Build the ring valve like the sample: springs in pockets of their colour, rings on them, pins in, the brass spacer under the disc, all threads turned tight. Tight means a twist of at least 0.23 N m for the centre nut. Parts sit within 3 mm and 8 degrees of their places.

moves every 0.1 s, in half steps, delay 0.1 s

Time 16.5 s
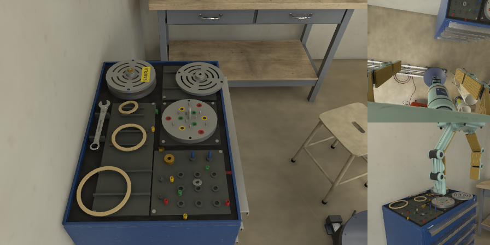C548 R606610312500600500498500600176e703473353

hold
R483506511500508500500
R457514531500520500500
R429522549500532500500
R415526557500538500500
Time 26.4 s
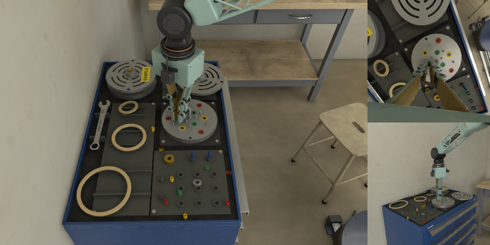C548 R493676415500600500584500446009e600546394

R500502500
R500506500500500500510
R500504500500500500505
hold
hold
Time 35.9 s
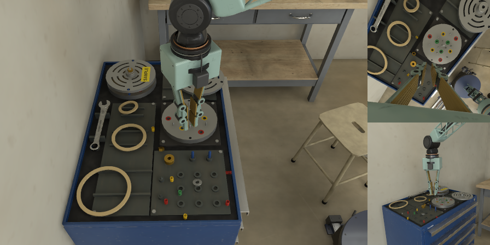C548 R500657389500600501589500546018e609529378

R489500390
R487502391
R488506392498498501500
R489520405
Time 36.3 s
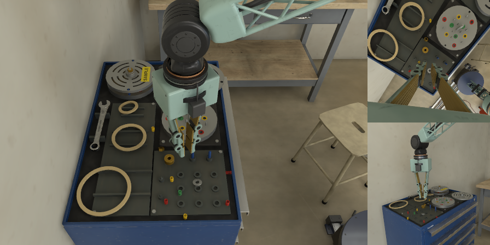C548 R497657366500600501588499547018e607531366

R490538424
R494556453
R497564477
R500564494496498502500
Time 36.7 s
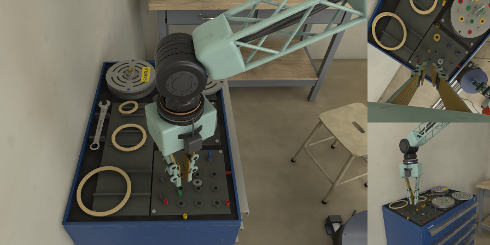C548 R495664350501600502588499548018e604535357

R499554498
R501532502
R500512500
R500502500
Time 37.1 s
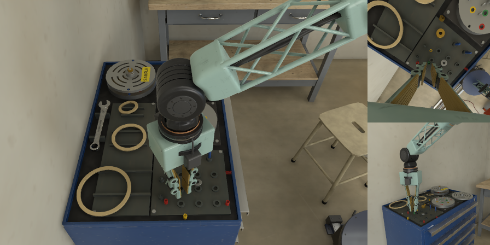C548 R495675349500600500587499548018e601540357

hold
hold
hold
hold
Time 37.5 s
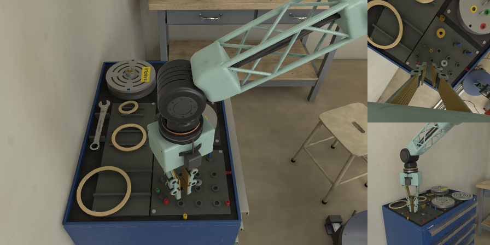C548 R495676349500600500588500548018e601539357

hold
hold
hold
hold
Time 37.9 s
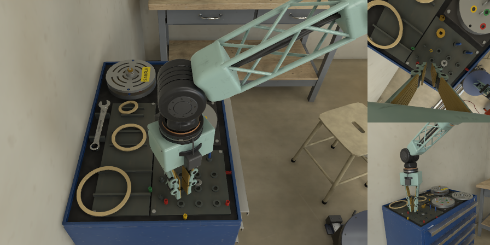C548 R495676349500600500588500548018e601539357

R506476500
R511454500
R513442501
R511452500
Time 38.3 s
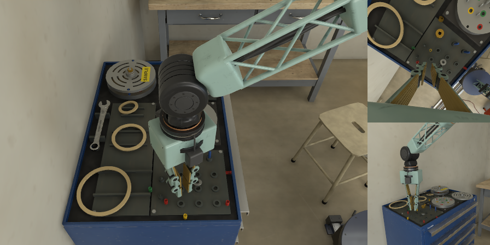C548 R496671349500600500588500548018e603537357

R506472500
hold
R500500500
hold
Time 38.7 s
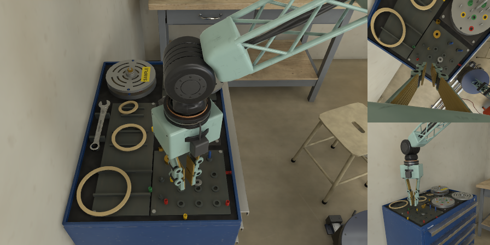C548 R498664349499600500587500548018e606533357

hold
hold
hold
hold
R494490502500490500500
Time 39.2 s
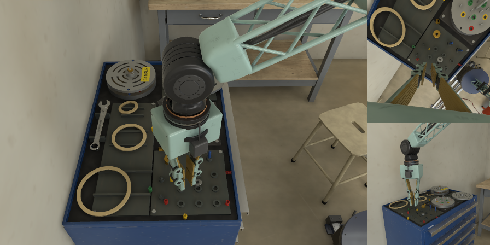C548 R498664349500600500588500548018e606533357

R489480505500476500500
R481482506500454500500
R476492505500436500500
R473502507500426500500
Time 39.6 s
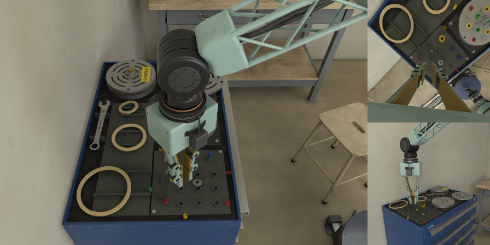C548 R495661350500600500574500568018e606533357

R472502510500426500500
R470502510500426500500
R472500510501426502500
R473500509501424502500
